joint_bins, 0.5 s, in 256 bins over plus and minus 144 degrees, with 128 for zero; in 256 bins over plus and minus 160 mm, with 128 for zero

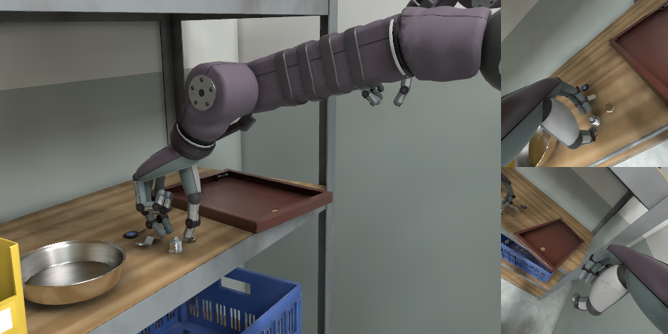R joints -60 6 -19 101 -41 61 51, 522 -48 205, 0 0 -100, 100 0 0, 29, tips 15 20 139, 21 64 140, 4 64 140, -12 66 136, -27 68 121. L joints 4 26 2 79 -25 39 5, 713 352 38, 0 0 -100, -100 0 0, 32, tips 15 -18 139, 24 -65 140, 7 -66 140, -9 -32 70, -22 -32 63. Torso joints 371. Camera 179 945 341, 53 -81 -25, -84 -55 -2

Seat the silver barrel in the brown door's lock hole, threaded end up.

128 128 128 128 128 128 128 67 128 128 128 128 128 128 128 128 128 128 128 128 128 128 128 128 129 127 130 128 125 128 71 128 128 128 128 128 128 128 128 128 128 128 128 128 128 128 128
